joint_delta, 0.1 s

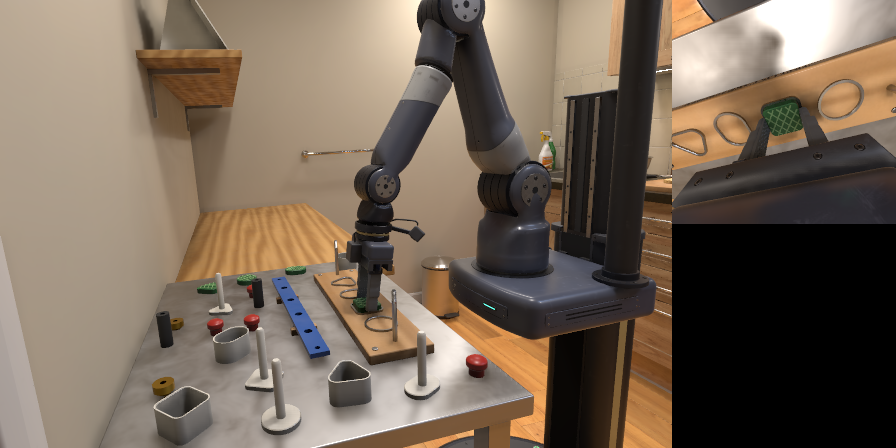R joints -2 29 118 -1 25 4, 398 13 36, 13 0 -99, 2 100 0, 45. Torso joints 529. Base. Camera 644 725 342, -26 -95 -20, -96 27 -6

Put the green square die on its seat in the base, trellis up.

R501501500500500500515 B500500500
